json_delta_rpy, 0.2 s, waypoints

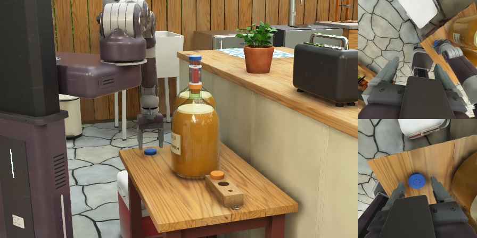R 443 2 34, -1 0 -100, 73 -68 0, 70. L 441 165 388, 0 0 -100, 0 -100 0, 94. Base. Camera -983 -1031 615, 82 52 -26, 53 -85 -1

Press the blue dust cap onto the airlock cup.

{"right": {"position": {"x": -2.5, "y": 0.1, "z": -15.3}, "rotation": {"roll": 0.0, "pitch": -0.1, "yaw": 0.0}}, "left": {"position": {"x": 0.2, "y": -0.2, "z": 0.0}}, "base": {"forward": -0.2, "left": 0.0, "turn_left": 0.0}}
